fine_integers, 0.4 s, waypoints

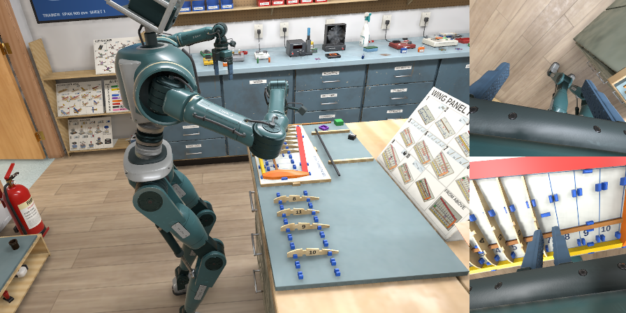R 415 -132 76, 1 -1 -100, -17 -99 1, 15. L 333 446 193, 0 1 -100, 40 -92 -1, 110. Base. Camera 60 -1142 637, 16 86 -49, 97 -22 -6
41492,-13243,7625,31206,-2678,140,1450,33261,44572,19276,-30690,-6358,-37,11000,0,0,0

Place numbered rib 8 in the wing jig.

39166,-28540,8549,31246,-2694,81,1675,33250,44526,19307,-30683,-6357,-40,11000,-3,-7,0
